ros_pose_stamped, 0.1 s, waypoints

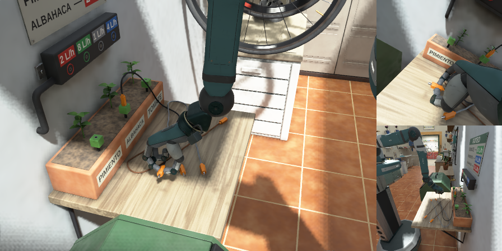R 545 185 39, 0 26 -97, 100 -2 0, 3, tips 18 32 107, 19 55 108, 7 44 63. Base. Camera 218 724 619, 34 -74 -58, -91 -41 -2
pose: {position: {x: 0.5445, y: 0.1847, z: 0.0392}, orientation: {x: -0.708, y: -0.694, z: -0.093, w: 0.091}}
gripper: {position: 0.0029}
thumb: {thumb_x: 0.0182, thumb_y: 0.0315, thumb_z: 0.1070}
index: {index_x: 0.0190, index_y: 0.0546, index_z: 0.1079}
middle: {middle_x: 0.0066, middle_y: 0.0444, middle_z: 0.0629}
base: {forward: 0.0000, left: 0.0000, turn_left: 0.000}

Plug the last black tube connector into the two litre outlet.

pose: {position: {x: 0.5592, y: 0.1816, z: 0.0740}, orientation: {x: -0.711, y: -0.691, z: -0.093, w: 0.091}}
gripper: {position: 0.0000}
thumb: {thumb_x: 0.0174, thumb_y: 0.0341, thumb_z: 0.1044}
index: {index_x: 0.0200, index_y: 0.0486, index_z: 0.1052}
middle: {middle_x: 0.0066, middle_y: 0.0445, middle_z: 0.0627}
